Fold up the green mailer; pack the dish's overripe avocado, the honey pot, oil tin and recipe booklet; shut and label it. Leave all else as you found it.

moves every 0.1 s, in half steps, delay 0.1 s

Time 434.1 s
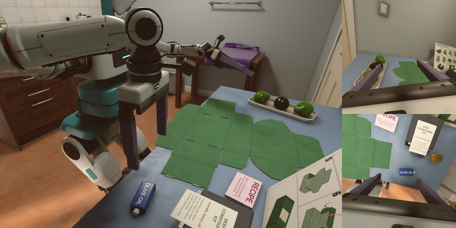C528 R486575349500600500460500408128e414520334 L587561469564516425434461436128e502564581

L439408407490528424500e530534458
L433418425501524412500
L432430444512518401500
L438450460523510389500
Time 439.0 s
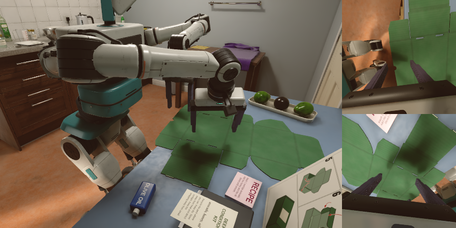C528 R539592398511591541401505514121e458522348 L509597445504600498592496460080e536519515

R564580551515542503500
R538580530509526501500
R515558510
R503528500
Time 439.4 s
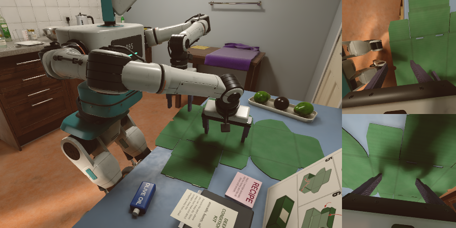C528 R550606408519587546409499540121e467530355 L510597445504600498592496460080e536519515

R497520498
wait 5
L503500500
hold
hold
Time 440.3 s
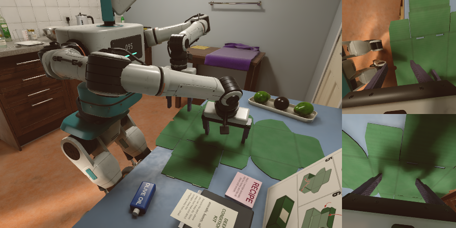C528 R551607408521586546409500541121e467531355 L509597445504600498592496460080e536520515

R497526500 L506514499497500488500
R499530502 L508528499490500476500
L508542499488500472500
L510548497489500475500
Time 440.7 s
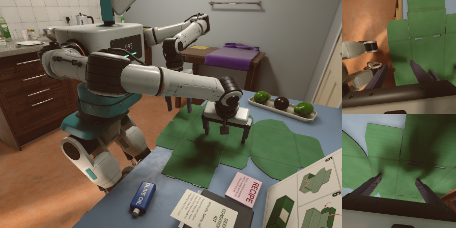C528 R551607408521586546409500541121e467531355 L510601445516599494590483460080e536519514

L511546495492500484500
L512536494
L519522491e503506502
L526506491
